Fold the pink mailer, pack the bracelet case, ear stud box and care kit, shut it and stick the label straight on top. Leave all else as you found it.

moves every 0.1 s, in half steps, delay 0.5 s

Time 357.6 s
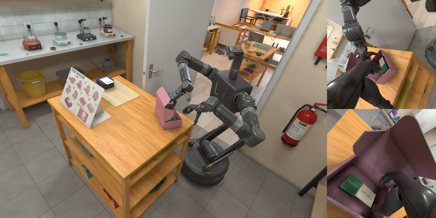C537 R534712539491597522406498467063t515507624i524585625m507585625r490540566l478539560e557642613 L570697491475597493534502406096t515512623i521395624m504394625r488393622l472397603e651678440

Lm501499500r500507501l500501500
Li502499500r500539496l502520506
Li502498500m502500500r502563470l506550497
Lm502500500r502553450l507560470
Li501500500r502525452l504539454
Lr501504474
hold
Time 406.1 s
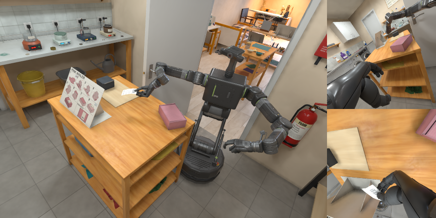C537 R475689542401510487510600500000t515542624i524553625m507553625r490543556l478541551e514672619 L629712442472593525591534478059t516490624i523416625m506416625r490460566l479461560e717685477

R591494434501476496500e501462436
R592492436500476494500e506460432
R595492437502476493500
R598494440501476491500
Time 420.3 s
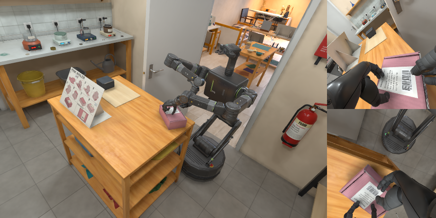C537 R559707547425547453542588521016t515531624i523562625m506562625r490540566l479540560e533647616 L536717530497600501585503447046t515484624i523423625m507422625r490460566l479461560e627668482

R432458549
R449464535 L505518496i501499500
R472476518 L507508495
R489488506 L512496498
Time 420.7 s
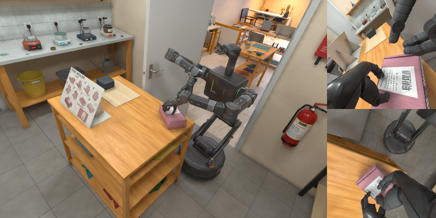C537 R549691555425547453542588521016t515531624i523562625m506562625r490540566l479540560e533645634 L536717530497600501585503447046t515484624i523424625m506422625r490460566l479461560e627668482

L527488503e509478495
L544484512
L555492517m501500500
L555504519m501504498
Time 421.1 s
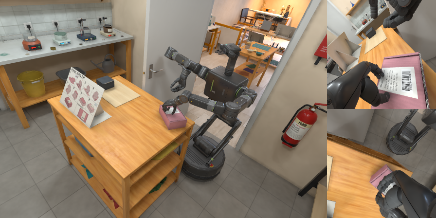C537 R537684564425547453542588521016t515531624i523562625m506562625r490540566l479540560e534648647 L536717530497600501585503447046t515484624i524423625m506423625r490460566l479461560e627668482

L540516511m501505497
L523520507m500504498
L510518503
L507516502
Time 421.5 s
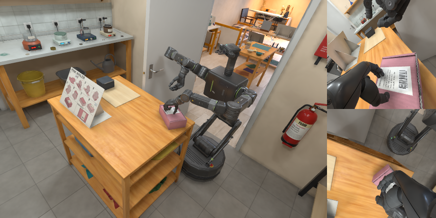C537 R535683564425547453542588521016t515531624i523562625m506562625r490540566l479540560e534648647 L543716532500600500585500447049t515484624i524422625m506417628r490460566l479461560e631664479

R502498499 L506512500
L508506499
L513494502i499500500
L523484507
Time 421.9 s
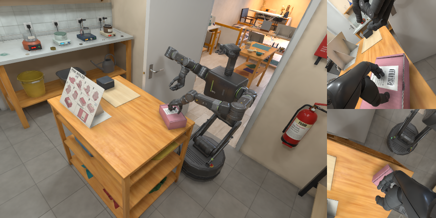C537 R536683564425547453542588521016t515531624i523562625m506562625r490540566l479540560e534648647 L547718534499600500585501447046t515484624i524423625m506422625r490460566l479461560e633665477

L539482514
L551488518e523480488
L548504517i501500500e521486488
L536516511
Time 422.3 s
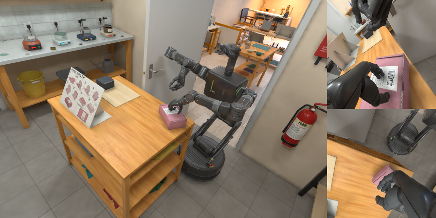C537 R536683564425547453542588521016t515531624i523562625m506562625r490540566l479540560e534648647 L548718534499600500585501447047t515484624i524422625m506422625r490460566l479461560e634665477

L519522506
L510522503
L504514501
hold
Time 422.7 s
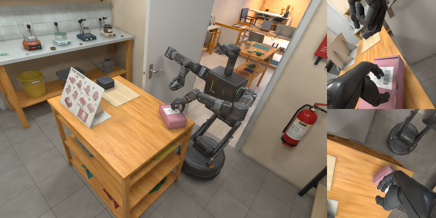C537 R536683564425547453542588521016t515531624i523562625m506562625r490540566l479540560e534648647 L555716536500600500585500447046t515484624i523423625m506423625r490460566l479461560e638661475

hold
Lm501498501
hold
R504496501 Li500499501
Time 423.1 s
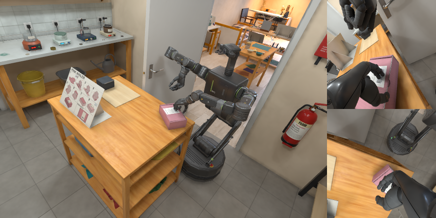C537 R536683564425547453542588521016t515531624i523562625m506562625r490540566l479540560e534648647 L558718538499600500585501447045t515484624i524423625m506424624r490460566l479461560e638662474

Lm501498502
Lt500500501i499499501
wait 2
L504514499i500498500m500497502
L504504499
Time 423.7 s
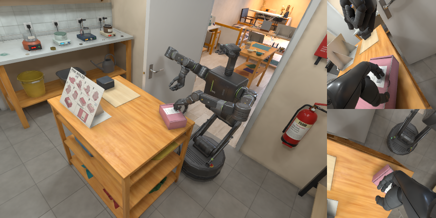C537 R536683564425547453542588521016t515531624i523562625m506562625r490540566l479540560e534648647 L558718538498600501585502447046t515484624i524423625m506423625r490460566l479461560e639662474

L504486499t500500499
L502464499
R502498499 L500442500i500501500m500498500
L502432499m500501499e503464508
L504428501
L504432501m500502499
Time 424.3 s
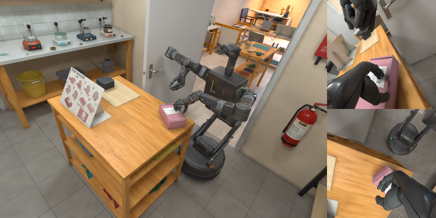C537 R536683564425547453542588521016t515531624i523562625m506562625r490540566l479540560e534648647 L558718538499600500585501447046t515484625i523422626m506423626r490460566l479461560e639662474

L502440499
L502458499
L502476499
hold
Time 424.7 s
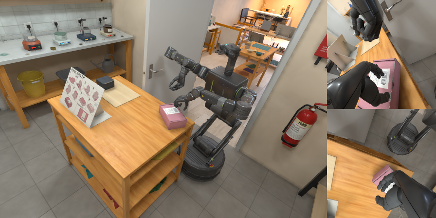C537 R536683564425547453542588521016t515531624i523562625m506562625r490540566l479540560e534647647 L558708538500600500585500447047t515484624i523423626m506421626r490460566l479461560e639656475

hold
hold
hold
hold
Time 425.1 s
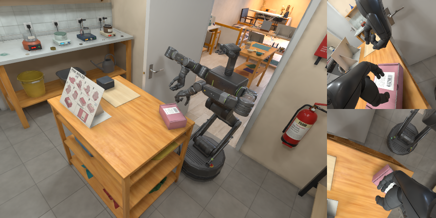C537 R536683564425547453542588521016t515531624i523562625m506562625r490540566l479540560e534648647 L558698538500600500585500447046t515484624i523423626m506423625r490460566l479461560e640653476

L506500498
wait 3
Rt500496500i500504500m500504500 L502498499t500503501i500497500m500497500
Rt500491500i500509500m500509500 Lt500508501i500491500m500491500
Rt500486500i500514500m500514500 Lt500513500i500486500m500486500
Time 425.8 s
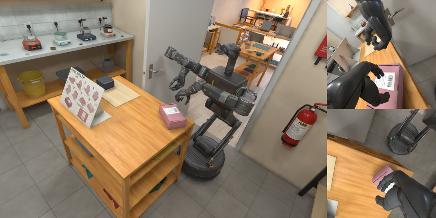C537 R536683564425547453542588521016t515531624i523562625m506562625r490540566l479540560e534648647 L558698537500600500585500447046t515484624i523423626m506423625r490460566l479461560e640653476

Rt500483500i500517500m500516500 Lt500516500i500484500m500484500
Rt500482500i500517500m500517500 Lt500514500i500487500m500487500
Rt500482500i500517500m500517500
Rt500482500i500517500m500517500
Rt500488500i500511500
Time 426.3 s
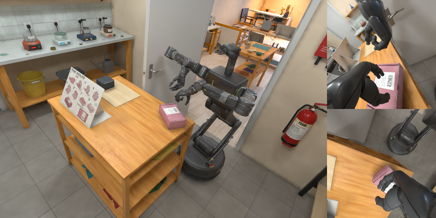C537 R536683564425547453542588521028t515525624i523568625m506569625r490540566l479540560e534648647 L558698537500600500585500447057t515489625i523417626m506417625r490460566l479461560e640653476

Ri500506500
hold
Rm500501500
hold
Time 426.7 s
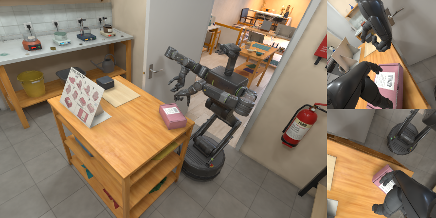C537 R536683564425547453542588521072t515503624i523591626m506590626r490540566l479540560e534648647 L558698537500600500585500447089t515505625i524401626m506402626r490460566l479461560e640653476

hold
L512492481
L523484462
Re501500502 L534476439e551500471
L542472426e562498470
L546468414
L548466413
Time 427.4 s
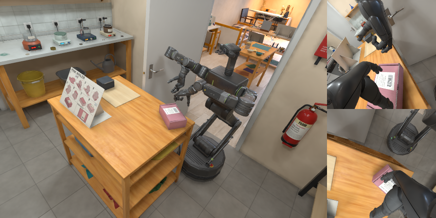C537 R536683564425547453542588521091t515494624i523600626m506599625r490540566l479540560e534648647 L558698537500600500585500447089t515505625i524401626m506401626r490460566l479461560e641653475

L547468411
L546468414
L546466414e560506483
L545468416e557500488
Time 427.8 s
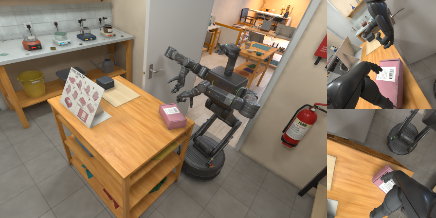C537 R536683564425547453542588521091t515494624i523600626m506599625r490540566l479540560e535647647 L565694525500600500585500447089t515505625i524401626m506401626r490460566l479461560e652653469

L539472429
L530480447
L517486471
hold
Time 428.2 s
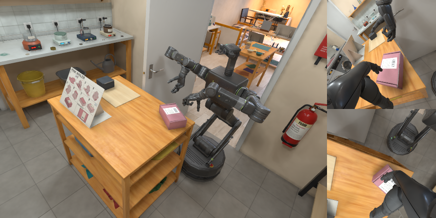C537 R536683564425547453542588521091t515494624i523600626m506599625r490540566l479540560e535647647 L574687508500600500585500447089t515505625i524401626m506401626r490460566l479461560e665656465

hold
hold
hold
hold
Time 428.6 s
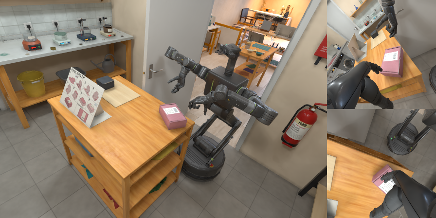C537 R536683564425547453542588521091t515494624i523600626m506599625r490540566l479540560e534648647 L580683496500600500585500447089t515505625i524401626m506401626r490460566l479461560e672656464

L501498502
L499498504
hold
hold
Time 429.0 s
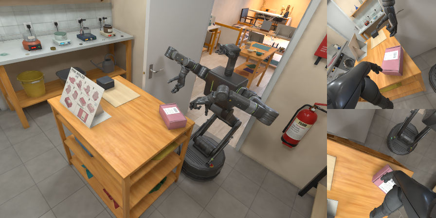C537 R536683564425547453542588521091t515494624i523600626m506599625r490540566l479540560e534647647 L581683495500600500585500447089t515505625i524401626m506401626r490460566l479461560e672656464

hold
hold
hold
hold
hold
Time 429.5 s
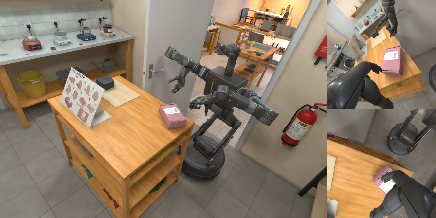C537 R536683564425547453542588521091t515494624i523600626m506599625r490540566l479540560e534647647 L580683495500600500585500447089t515505625i524401626m506401626r490460566l479461560e672656464

hold
hold
hold
hold
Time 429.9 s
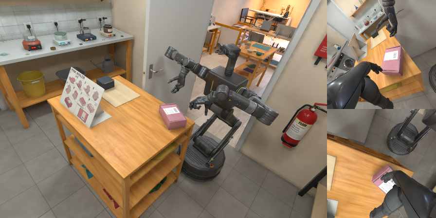C537 R536683564425547453542588521091t515494624i523600626m506599625r490540566l479540560e534647647 L580683495500600500585500447089t515505625i524401626m506401626r490460566l479461560e672656464

hold
hold
hold
hold
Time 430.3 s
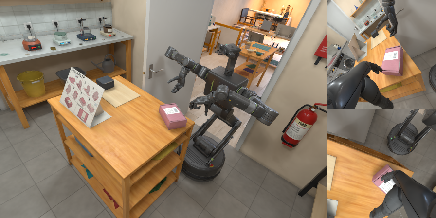C537 R536683564425547453542588521091t515494624i523600626m506599625r490540566l479540560e534647647 L580683495500600500585500447089t515505625i524401626m506401626r490460566l479461560e672656464

done
